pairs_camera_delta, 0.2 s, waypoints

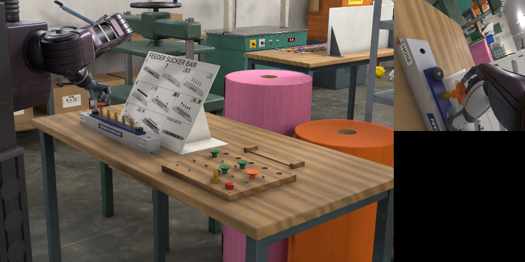R -332 -82 2014, 32 93 16, 49 -31 82, 36, tips 13 7 94, 12 74 97, 5 37 62, -8 33 54, -18 34 48. Base. Camera 550, 0 -96 -27

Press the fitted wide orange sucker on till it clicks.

position x=+1 y=-19 z=-6 rotation rx=+1.0 ry=-1.2 rz=+4.4 grip=+6 thumb thumb_x=+0 thumb_y=-5 thumb_z=+5 index index_x=+0 index_y=+2 index_z=+2 middle middle_x=+0 middle_y=+0 middle_z=+0 ring ring_x=+0 ring_y=+1 ring_z=+1 little little_x=+0 little_y=-1 little_z=+2 | base forward=+0 left=+0 turn_left=+0.0
